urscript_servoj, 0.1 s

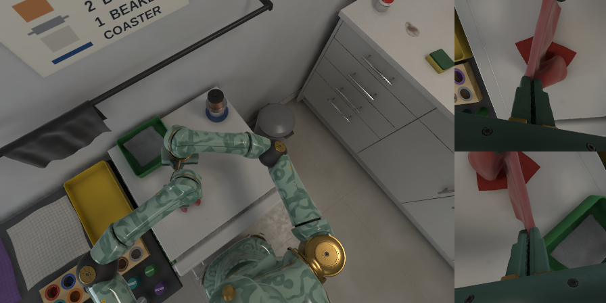R joints 97 20 -63 84 129 -126 -45, 572 -57 984, 5 22 -97, 47 85 22, 2. L joints 112 5 -83 92 142 -138 110, 480 -8 985, 15 18 -97, -46 -86 -23, 2. Torso joints 218. Base. Camera 307 -72 1795, 25 -18 -95, -58 -82 0
servoj([1.6979, 0.3407, -1.0974, 1.4674, 2.2500, -2.2074, -0.7788]) # right
rq_move(250) # right
servoj([1.9576, 0.0836, -1.4419, 1.6136, 2.4768, -2.4004, 1.9251]) # left
rq_move(250) # left
set_torso([0.218])
set_base([0.000, 0.000, 0.0000])

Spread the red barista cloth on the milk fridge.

servoj([1.6656, 0.3762, -1.0734, 1.5336, 2.1681, -2.1388, -0.7092]) # right
rq_move(255) # right
servoj([1.9726, 0.0946, -1.4684, 1.6328, 2.4390, -2.3924, 1.8122]) # left
rq_move(246) # left
set_torso([0.219])
